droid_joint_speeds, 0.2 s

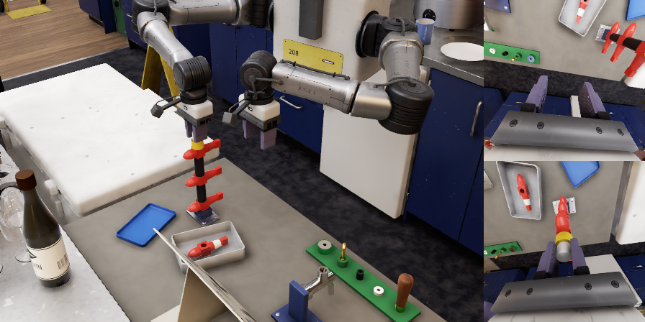R joints 100 24 -103 96 -82 80 -96, 529 -66 248, 0 0 -100, -24 -97 0, 23. L joints 89 33 -80 104 92 -99 57, 505 123 297, 0 0 -100, -24 -97 0, 54. Torso joints 411. Base. Camera 1384 805 974, -64 -53 -56, -63 77 -2

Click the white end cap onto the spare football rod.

[0.00, 0.00, 0.00, 0.00, 0.00, 0.00, 0.00, 0.51, 0.00, 0.00, 0.00, 0.00, 0.00, 0.00, 0.00, 0.42, 0.000, 0.000, 0.000, 0.00]
